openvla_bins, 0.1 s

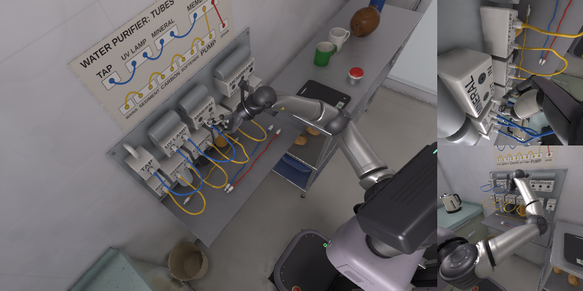R -26 -68 813, -99 16 2, 11 59 80, 4, tips 11 26 104, 15 46 106, 6 38 52, -9 37 47. Base. Camera 1786, -15 -51 -85

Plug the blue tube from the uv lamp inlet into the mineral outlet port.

126 126 129 128 128 128 0 128 128 128 128 128 128 128 128 128 128 128 128 128 128 128
